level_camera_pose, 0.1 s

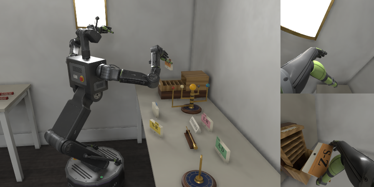R 235 474 1900, 79 58 20, -25 1 97, 96, tips 16 -21 118, 21 115 118, 5 114 122, -12 109 120, -28 107 100. L -267 242 2153, 88 33 33, 28 19 -94, 96, tips 15 12 123, 21 -106 124, 4 -106 125, -13 -107 122, -28 -104 102. Base. Camera 803, -1 37 93, 100 1 0
R559618725579558520475501597096t500500500i500500500m500500500r500500500l500500500 L433561788588533533528519406096t500500500i500500500m500500500r500500500l500500500 B500500500

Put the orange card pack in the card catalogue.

R565626730580558516480501598096t498510503i499489504m501486503
